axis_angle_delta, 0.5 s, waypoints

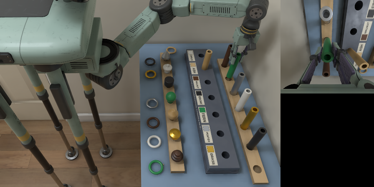R 792 131 155, 0 0 -100, -100 0 0, 26. Base. Camera 356 -656 901, 1 62 -78, 100 -1 0

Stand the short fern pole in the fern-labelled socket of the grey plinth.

position: -9.2 -16.2 3.7; rotation: -0.49 0.87 -0.01 0.2; gripper: 1.6
base: 0.0 0.0 0.0
